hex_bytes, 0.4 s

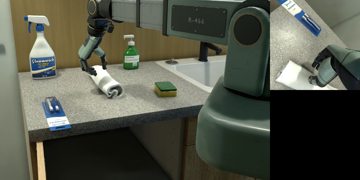R -129 321 1122, 37 86 36, -87 46 -20, 26, tips 15 27 124, 21 68 125, 4 67 125, -12 68 122. Camera 419, 1 34 94, 100 -2 0

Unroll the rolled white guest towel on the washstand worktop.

5977FF8BD83F87975FBB3800800800800800800800800800800800800
